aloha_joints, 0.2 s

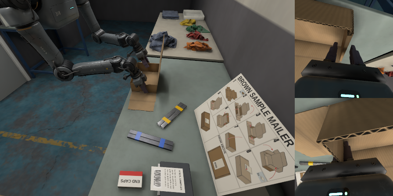R joints 7 -2 -20 89 22 -70 -3, 552 -127 800, 44 1 -90, -1 100 1, 7. L joints 6 11 -28 102 9 -77 21, 526 131 845, 48 1 -87, -1 100 0, 40. Torso joints 466. Base. Camera 653 -819 1394, -10 72 -69, 99 13 0
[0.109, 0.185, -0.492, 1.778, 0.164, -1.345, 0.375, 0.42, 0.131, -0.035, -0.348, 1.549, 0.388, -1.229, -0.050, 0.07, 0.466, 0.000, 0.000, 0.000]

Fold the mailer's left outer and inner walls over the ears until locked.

[0.180, 0.136, -0.477, 1.820, 0.150, -1.529, 0.358, 0.64, 0.139, -0.019, -0.365, 1.583, 0.403, -1.266, -0.050, 0.43, 0.466, 0.000, 0.000, 0.000]
